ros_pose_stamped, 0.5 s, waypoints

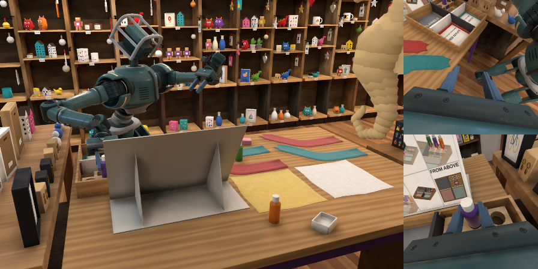R 430 -680 89, 64 -61 -47, -69 -72 -1, 31. L 418 -18 238, -30 -69 -66, -92 40 0, 50. Base. Camera 1207 -1423 560, -44 83 -33, 88 47 -1
right_pose: {position: {x: 0.4298, y: -0.6803, z: 0.0888}, orientation: {x: 0.795, y: -0.324, z: 0.477, w: 0.189}}
right_gripper: {position: 0.0308}
left_pose: {position: {x: 0.4182, y: -0.0178, z: 0.2376}, orientation: {x: 0.500, y: -0.761, z: 0.226, w: 0.347}}
left_gripper: {position: 0.0499}
base: {forward: 0.0000, left: 0.0000, turn_left: 0.000}

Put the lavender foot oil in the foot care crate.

right_pose: {position: {x: 0.4297, y: -0.6806, z: 0.0826}, orientation: {x: 0.796, y: -0.324, z: 0.477, w: 0.185}}
right_gripper: {position: 0.0249}
left_pose: {position: {x: 0.4180, y: -0.0179, z: 0.2383}, orientation: {x: 0.500, y: -0.761, z: 0.226, w: 0.347}}
base: {forward: 0.0003, left: -0.0003, turn_left: 0.000}
